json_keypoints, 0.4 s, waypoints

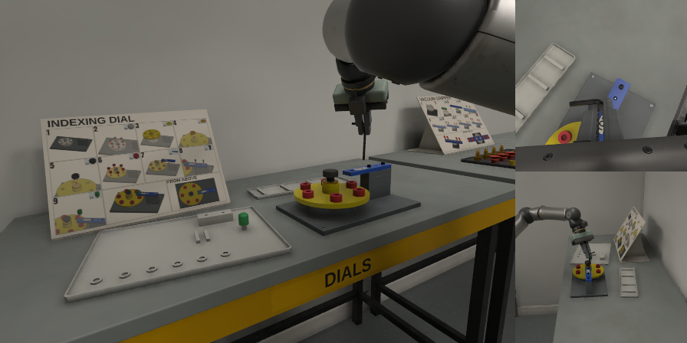R 34 -516 193, -48 -31 -82, -54 84 0, 5. Camera 587 10 260, -42 -88 -22, -89 44 -6
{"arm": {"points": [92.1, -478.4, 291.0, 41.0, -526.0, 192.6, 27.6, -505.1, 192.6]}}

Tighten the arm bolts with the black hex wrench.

{"arm": {"points": [92.6, -463.5, 278.3, 34.4, -514.1, 185.8, 23.2, -497.5, 185.9]}}
